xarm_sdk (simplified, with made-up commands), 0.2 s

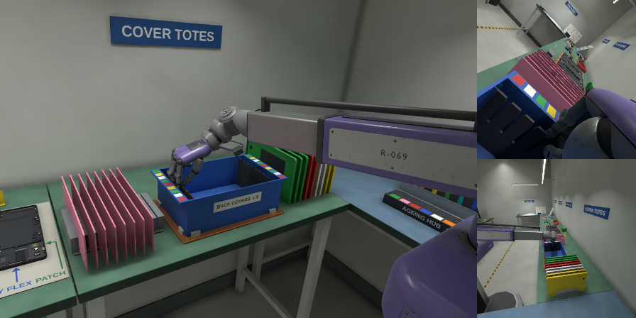R 726 224 108, 11 22 -97, 2 98 22, 2, tips 15 39 122, 24 56 122, 6 56 123, -8 29 64, -17 31 56. Base. Camera -21 591 539, 74 -55 -38, -57 -82 9
arm.set_servo_cartesian([726.5, 224.4, 107.6, 167.2, 5.9, 177.7])
arm.set_gripper_position(16)
arm.move_thumb(14.6, 39.3, 121.5)
arm.move_index(24.0, 56.4, 121.6)
arm.move_middle(5.9, 55.5, 123.2)
arm.move_ring(-7.7, 28.6, 64.4)
arm.move_little(-16.9, 31.2, 56.4)
base.move(0.0, 0.0, 0.0)

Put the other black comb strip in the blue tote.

arm.set_servo_cartesian([726.6, 224.0, 106.8, 167.3, 5.9, 177.7])
arm.set_gripper_position(95)
arm.move_thumb(14.6, 34.2, 121.5)
arm.move_index(24.0, 61.4, 122.6)
arm.move_middle(5.9, 62.5, 122.2)
arm.move_ring(-7.7, 28.6, 67.4)
arm.move_little(-16.9, 30.2, 60.4)
base.move(0.1, -0.1, 0.0)
